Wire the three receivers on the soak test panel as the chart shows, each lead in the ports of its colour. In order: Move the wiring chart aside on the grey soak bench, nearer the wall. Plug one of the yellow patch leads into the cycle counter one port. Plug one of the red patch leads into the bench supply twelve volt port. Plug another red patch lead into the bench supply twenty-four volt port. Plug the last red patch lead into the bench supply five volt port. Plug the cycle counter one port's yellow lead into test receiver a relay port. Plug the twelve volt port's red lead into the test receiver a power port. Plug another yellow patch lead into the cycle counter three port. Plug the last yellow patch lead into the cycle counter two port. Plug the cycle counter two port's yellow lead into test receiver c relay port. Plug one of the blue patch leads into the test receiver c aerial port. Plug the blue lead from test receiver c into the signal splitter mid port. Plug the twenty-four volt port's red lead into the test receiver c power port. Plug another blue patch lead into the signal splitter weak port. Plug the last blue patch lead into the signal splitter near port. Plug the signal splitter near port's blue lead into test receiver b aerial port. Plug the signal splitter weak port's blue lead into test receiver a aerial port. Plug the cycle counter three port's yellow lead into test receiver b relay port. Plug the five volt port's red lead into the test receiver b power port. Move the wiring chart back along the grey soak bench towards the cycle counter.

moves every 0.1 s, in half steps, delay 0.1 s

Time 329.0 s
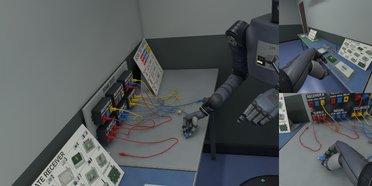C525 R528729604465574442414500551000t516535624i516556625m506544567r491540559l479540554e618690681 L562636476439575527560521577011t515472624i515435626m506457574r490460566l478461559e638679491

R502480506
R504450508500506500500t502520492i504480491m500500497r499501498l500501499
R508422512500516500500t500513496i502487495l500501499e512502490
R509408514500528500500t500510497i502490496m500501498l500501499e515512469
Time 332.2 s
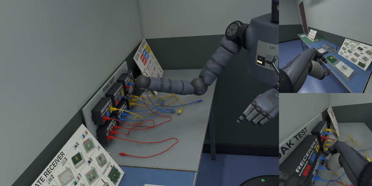C525 R455688654437574522534500594001t517535624i516557626m506545563r490543556l478542551e551679636 L562636476439575527560521577011t515472624i515435626m506457574r490460566l478461559e638679491

hold
hold
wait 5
R492500500500492500500
R486500501500486500500
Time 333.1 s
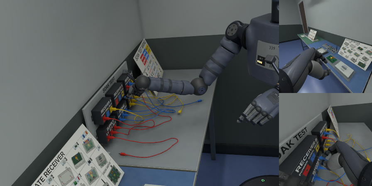C525 R455688654437574522534500594001t518535624i516557626m506545563r490543556l478542551e551679636 L562636476439575527560521577011t515472624i515435626m506457574r490460566l478461559e638679491

R486500503500488500500
R490500504
R492500504
R492498502
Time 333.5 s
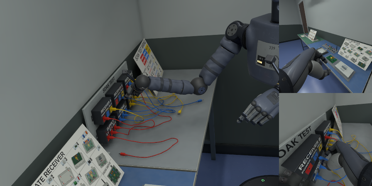C525 R453688654436575518527500596001t518535624i516557626m506545563r490543556l478542551e551679638 L562636476439575527560521577011t515472624i515435626m506457574r490460566l478461559e638679491

R494498502
R494498502
hold
Rt501512496i502488496
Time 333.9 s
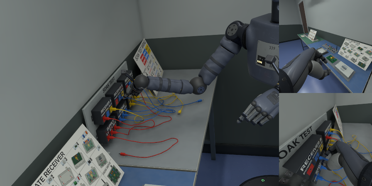C525 R452688655436575518527500596001t518535624i516557626m506545563r490543556l478542551e550678638 L562636476439575527560521577011t515472624i515435626m506457574r490460566l478461559e638679491

Rt501514495i502486494
Rt501517494i502483493
Rt502520492i503480491
R498502502500498500500t502518493i503482493
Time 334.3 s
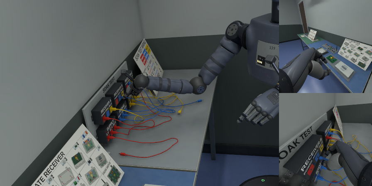C525 R451688655436574518527500596001t517535624i516557625m506545563r490543556l478542551e550678638 L562636476439575527560521577011t515472624i515435626m506457574r490460566l478461559e638679491

R496502504500496500500t502520493i504480492
R494502504t502522491i504478490
R492502504498500502500i504476489
R488502500498502502500i500475488
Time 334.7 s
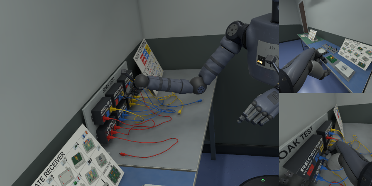C525 R451688655435574517525500597000t517537624i520557626m506545563r490543556l478542551e550679638 L562636476439575527560521577011t515472624i515435626m506457574r490460566l478461559e638679491

R488502498498504500500t503522491i503476489
hold
hold
R494504502500500500500
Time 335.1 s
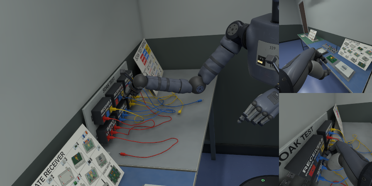C525 R450688655435574517527502596000t516536624i516557625m506545563r490543556l478542551e549677637 L563636476439575527560521577011t515472624i515435626m506457574r490460566l478461559e638679491

hold
hold
R490502500500502500500t505525489i505473487
R488502502500504500500t506528487i506471485
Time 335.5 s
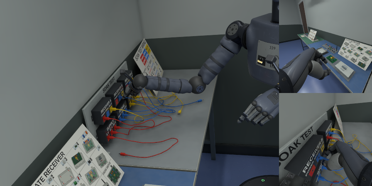C525 R450688655435574517527502596000t516536624i516557625m506545563r490543556l478542551e549677637 L563636476439575527560521577011t515472624i515435626m506457574r490460566l478461559e638679491

R488502504498500500500
R488502504i506470485
R486502503500504500500
R484502501500510502500
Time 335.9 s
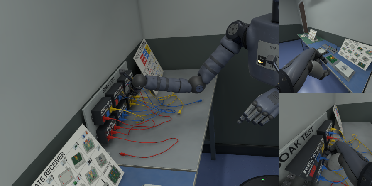C525 R450688655436575517528502596000t516537624i516557625m506545563r490543556l478542551e548676637 L563636476439575527560521577011t515472624i515435626m506457574r490460566l478461559e638679491

R484504499500512502500
R484508501
R486508507500494500500
R488506508500484500500
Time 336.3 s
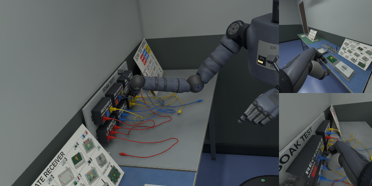C525 R449688655437574522535502594000t516537623i516558626m506545563r490543556l478542551e546674635 L563636476439575527560521577011t515472624i515435626m506457574r490460566l478461559e638679491

R490504506500490500500
R490502502500502500500
hold
hold
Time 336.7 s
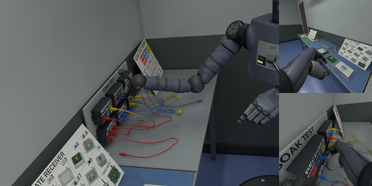C525 R448688656436574519530502595000t516537624i516558626m506545563r490543556l478542551e547675636 L563636476439575527560521577011t515472624i515435626m506457574r490460566l478461559e638679491

hold
R498502500
R504500498
hold
